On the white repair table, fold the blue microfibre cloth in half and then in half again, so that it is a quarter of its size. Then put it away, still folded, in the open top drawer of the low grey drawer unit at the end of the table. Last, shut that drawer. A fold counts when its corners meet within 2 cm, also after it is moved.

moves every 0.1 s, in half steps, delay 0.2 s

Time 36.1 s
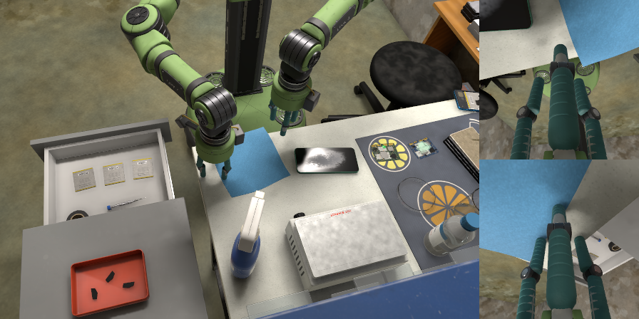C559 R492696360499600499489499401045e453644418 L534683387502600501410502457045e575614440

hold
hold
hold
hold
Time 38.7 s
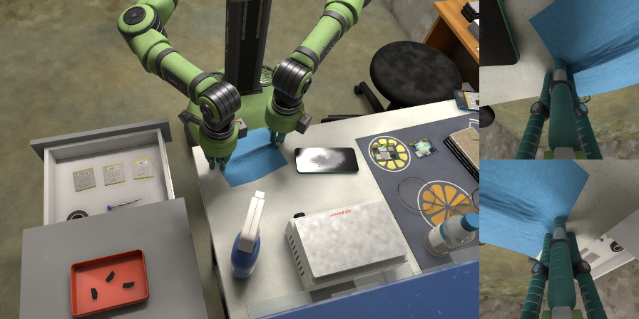C559 R494696364498600499492499400015e451645419 L531696381501600501410501457010e567628440

R505504502500500500495
hold
hold
hold
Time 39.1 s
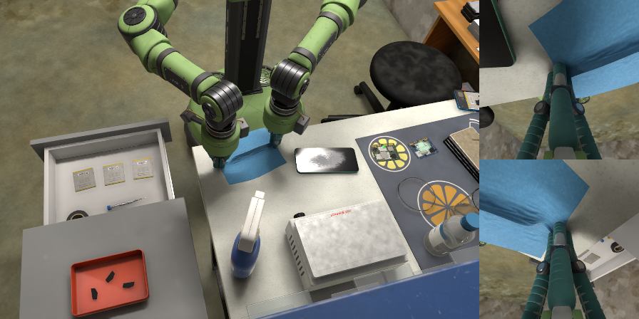C559 R495696365499600499492499400004e451645419 L530696381501600501410501457004e564629440

hold
R497504499
hold
hold
R493480515501504502500 L495478510500504500500
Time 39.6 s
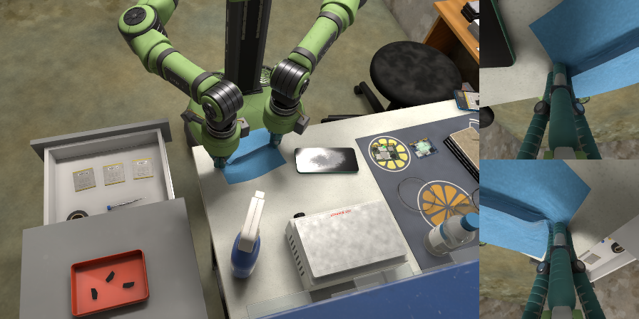C559 R495696365499600499492499400003e451645419 L530696381501600501410501457004e564629440

R488456530501508502500 L491456523500508500500
R485442544500510500500e458476514 L489442534500510500500
R484446553500512500500 L488448543500512500500
R485466561500512500500 L489466549500512500500
R483484567502510499500 L486484554502512499500
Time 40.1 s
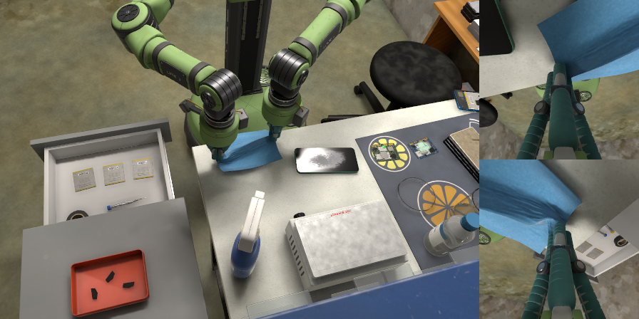C559 R494690369498600499489499401003e447643420 L529690384501600500408501460004e569622440

R477498581502510499500 L484496566502510499500
R473504592503510501500 L482502577502510499500
R475508591503510501500 L482506577500510500500
R480512576503510501500 L484510566500510500500
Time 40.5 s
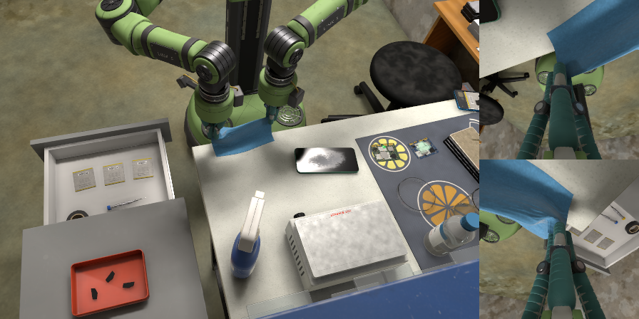C559 R491686381499600499482499402003e438642425 L527686394502600500406502467004e575614440

R488520547 L490520540
R496530519 L497530514
R503536492 L502538495
R509538477500496500500 L506540483503496501500
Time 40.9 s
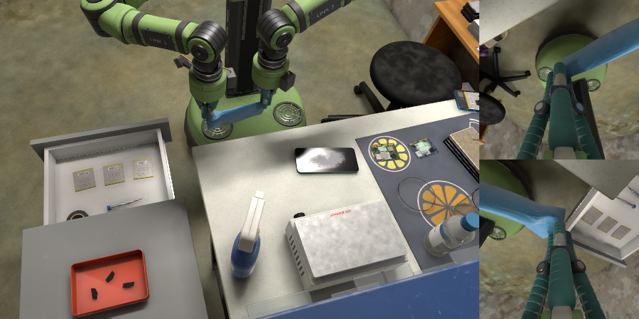C559 R487688396498600499476499403003e429643432 L524687406502600500404502472004e580610441

R514528463499488498500 L509528473501488502500e492520495
R519516450499480498500 L512514465500480500500
R528506427500474500500e550496464 L515504454498476501500
R538502409498472501500 L517502444500474500500
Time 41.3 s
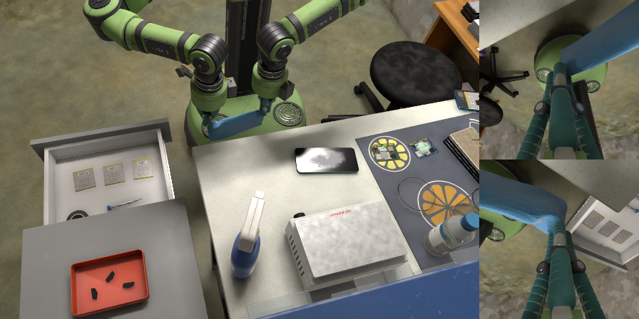C559 R488694393498600500479500402003e431646431 L525694404501600501405502470004e579614440

R543502394498472501500 L520504435500472500500
R546502390498474501500 L521504432500472500500
R543500394498474501500 L516502436497472499500
R540498403497472499500 L517500442497474499500
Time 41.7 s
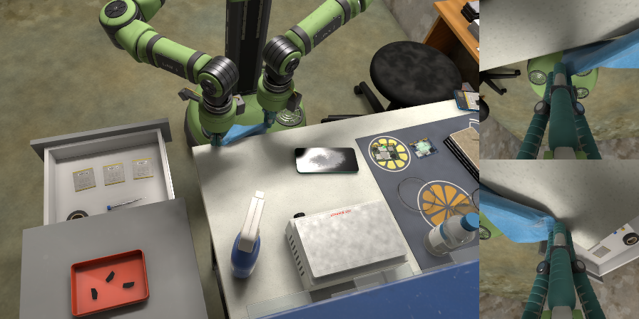C559 R494695377498600500495500400003e443645423 L528695394501600501411502455004e576619439

R532498426497472499500 L513500456499474498500
R521500447497474499500 L509500469500474500500
R510500470498482501500 L504500483500482500500
L502500493
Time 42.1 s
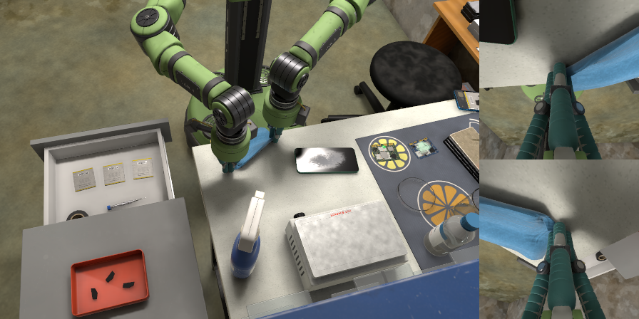C559 R501695360499600500512500401003e460643416 L531695383501600501420502440004e569626439

R503500497498498501500
hold
hold
hold
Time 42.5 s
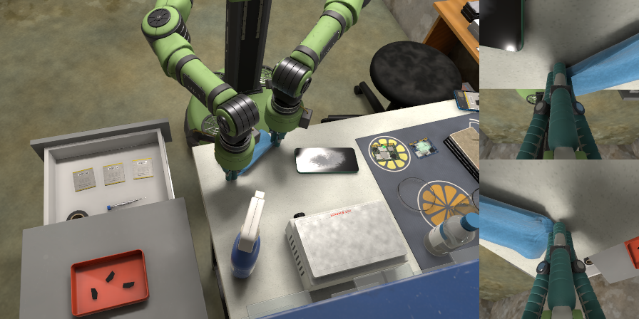C559 R502695356498600499520500402003e465642415 L531695381501600501425502434004e566628440

hold
L500500500500498500500
hold
hold
hold
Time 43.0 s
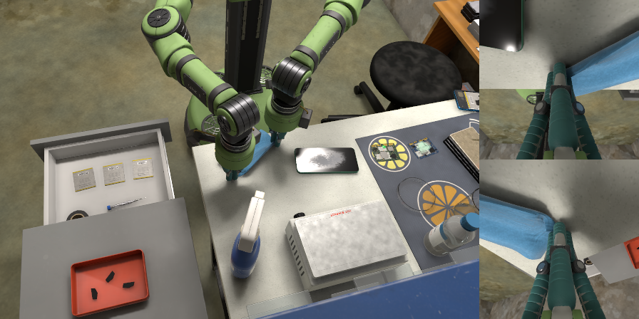C559 R502695356498600499520499402003e465642415 L531695381501600501425502434004e566628440

L504498500500500500513
L509496501500500500528
L513492501
L511488502500500500518
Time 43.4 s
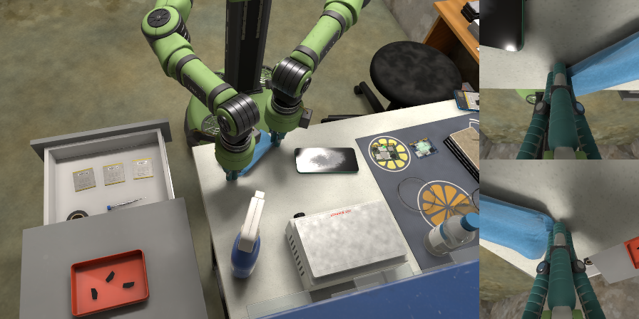C559 R502695356498600499520499402003e465642415 L531695381501600501425502434005e566628440

L505474507
R498500501500502500500 L499460513
R487500501500508500500 L490454514497500503500
R472500500500516500500 L485458510493498505496
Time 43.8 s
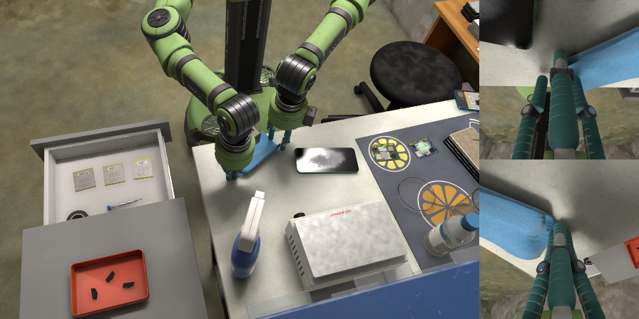C559 R502695356498600499520499402003e465642415 L533693382501600501425502433035e570625439

R453502501500526500500 L479470502485496512500
R438502500499536498500 L476480492479494519493
R430502501500542500500 L474488488475492524500
R430500501500542500500 L473490485471492526495
